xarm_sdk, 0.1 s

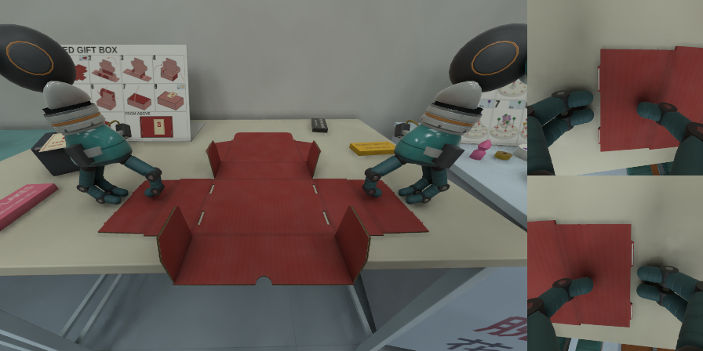R 461 -255 4, 0 13 -99, 1 -99 -13, 48, tips 0 -33 129, 12 32 131, -12 32 130. L 461 256 4, 0 -15 -99, 1 -99 15, 48, tips 0 33 130, 12 -32 130, -12 -32 130. Base. Head 0 35. Camera 196 0 244, 82 0 -57, 0 -100 0
right.set_servo_cartesian([461.4, -255.3, 3.6, -172.3, -0.2, 0.5])
right.set_gripper_position(323)
right.move_thumb(0.0, -33.2, 129.4)
right.move_index(11.5, 31.9, 130.6)
right.move_middle(-11.5, 31.9, 130.3)
left.set_servo_cartesian([461.3, 255.8, 3.5, 171.6, 0.2, 0.3])
left.set_gripper_position(320)
left.move_thumb(0.0, 33.0, 129.7)
left.move_index(11.5, -31.6, 130.1)
left.move_middle(-11.5, -31.6, 130.2)
base.move(0.0, 0.0, 0.0)
head.move(0.0, 35.0)

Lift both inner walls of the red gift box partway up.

right.set_servo_cartesian([461.5, -253.3, 0.6, -172.4, -0.4, 0.4])
right.set_gripper_position(321)
right.move_thumb(0.0, -33.1, 129.5)
right.move_index(11.5, 31.4, 130.8)
right.move_middle(-11.5, 31.2, 130.8)
left.set_servo_cartesian([461.3, 253.8, -1.5, 171.6, 0.1, 0.3])
left.move_thumb(0.0, 32.9, 129.7)
left.move_index(11.5, -31.8, 131.1)
left.move_middle(-11.5, -31.3, 131.0)
base.move(0.1, 0.2, 0.0)
